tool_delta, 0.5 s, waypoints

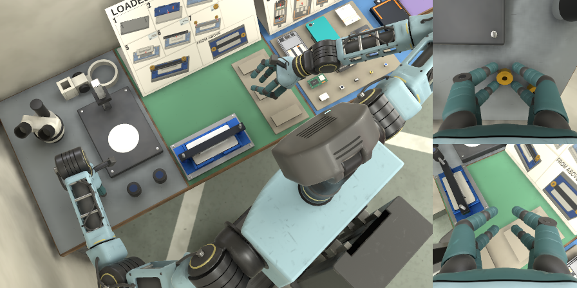R 132 1238 626, -71 71 1, 1 0 100, 22, tips 18 -19 131, 19 19 131, -19 19 131, -19 -19 131. L -337 1335 347, 0 100 0, 49 0 -87, 21, tips 19 19 131, 19 -18 131, -19 -18 131, -19 19 131. Base. Camera 2151, 1 94 34, 100 -1 0

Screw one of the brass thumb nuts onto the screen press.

R500500500500500500501t500500500i500500500m500501500r500500500 L500500500500500500481t500488500i500508500m500508500r500490500 B500500500
